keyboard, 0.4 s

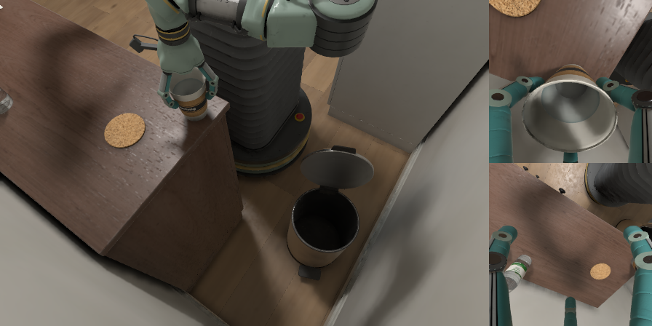R -459 344 680, 0 100 0, 82 0 -57, 142, tips 0 -82 147, 71 41 147, -71 41 147. L -159 544 474, -3 100 -3, -30 2 95, 74, tips 0 45 147, 40 -23 146, -38 -22 147. Camera 1480, -6 88 46, 100 6 0

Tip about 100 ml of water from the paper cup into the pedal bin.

L> d3 r17 s4 x17 middle 1 1 -1
